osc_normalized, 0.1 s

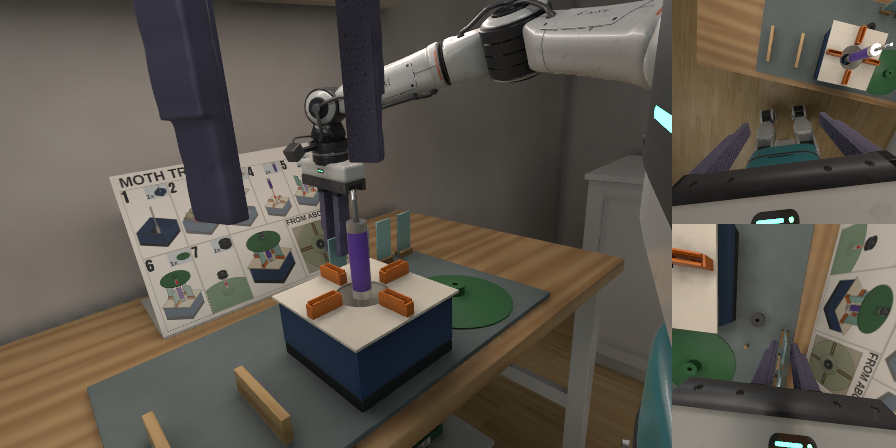R 565 -449 89, 4 -1 -100, 94 -34 4, 24. L 303 -35 328, 0 0 -100, 0 -100 0, 128. Camera 169 149 364, 52 -80 -30, -85 -52 -10

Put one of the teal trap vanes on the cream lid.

[0.000, 0.000, 0.000, 0.000, 0.000, 0.000, 1.00, 0.000, 0.000, 0.000, 0.000, 0.000, 0.000, -1.00]
